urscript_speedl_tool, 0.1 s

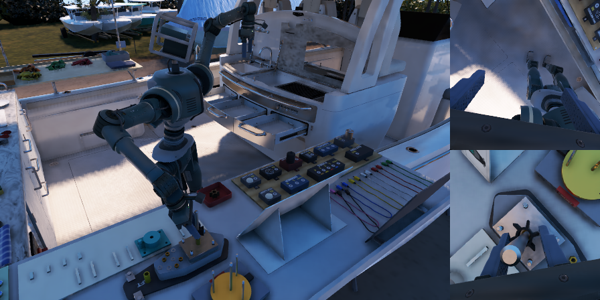R -99 733 715, 41 91 2, 6 0 -100, 40. L 115 330 1574, 0 100 0, -31 0 -95, 110. Base. Camera 865, 0 51 86, 100 0 0

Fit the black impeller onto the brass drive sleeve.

speedl(in_tool([-0.014, 0.003, 0.027, 0.00, 0.00, 0.00]), a=5) # right
rq_move(164) # right
speedl(in_tool([0.000, 0.000, 0.000, 0.00, 0.00, 0.00]), a=5) # left
rq_move(0) # left
set_base([0.000, 0.000, 0.00])
